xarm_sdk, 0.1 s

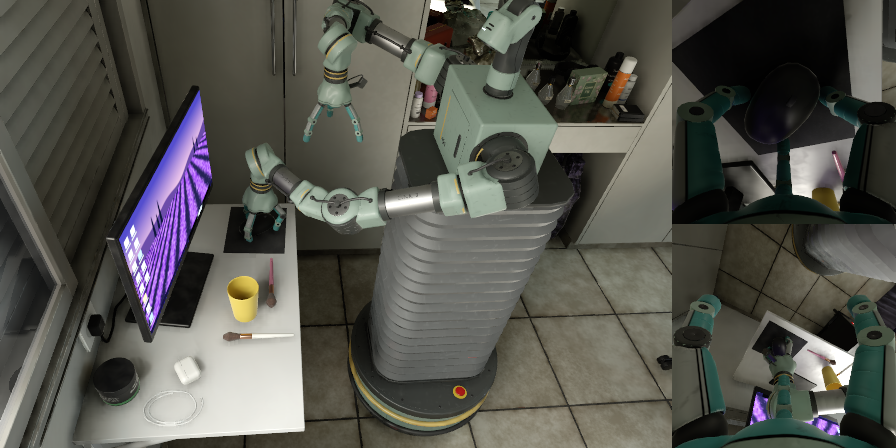R 380 -165 283, 0 0 -100, 0 100 0, 142, tips 0 -82 147, 71 41 147, -71 41 147. L 589 -55 22, 9 0 -100, -99 -7 -9, 84, tips 0 50 146, 44 -25 146, -43 -25 146. Camera 519 983 1037, -11 -71 -69, -99 9 6
right.set_servo_cartesian([380.3, -165.0, 282.6, 179.9, -0.1, 179.9])
right.set_gripper_position(850)
right.move_thumb(0.0, -81.8, 146.7)
right.move_index(70.7, 40.8, 146.7)
right.move_middle(-70.7, 40.8, 146.7)
left.set_servo_cartesian([588.5, -54.7, 22.3, -175.0, -0.6, -86.1])
left.set_gripper_position(503)
left.move_thumb(0.0, 50.3, 146.3)
left.move_index(43.6, -24.7, 146.2)
left.move_middle(-42.7, -25.4, 146.3)

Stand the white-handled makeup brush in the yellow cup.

left.set_servo_cartesian([588.8, -54.9, 35.0, -175.0, -0.6, -86.0])
left.set_gripper_position(571)
left.move_thumb(0.0, 56.3, 146.3)
left.move_index(48.6, -28.7, 146.2)
left.move_middle(-48.6, -28.4, 146.3)
